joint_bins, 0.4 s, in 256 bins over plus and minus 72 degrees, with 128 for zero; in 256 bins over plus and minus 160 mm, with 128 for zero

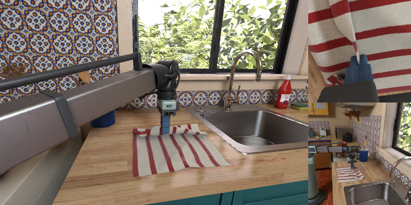R joints 50 101 214 214 0 -100 42, 640 -697 46, 0 -1 -100, -100 2 0, 2. Camera 139 -561 292, 95 -18 -26, -18 -98 2

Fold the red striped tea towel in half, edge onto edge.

135 128 107 107 128 128 121 7
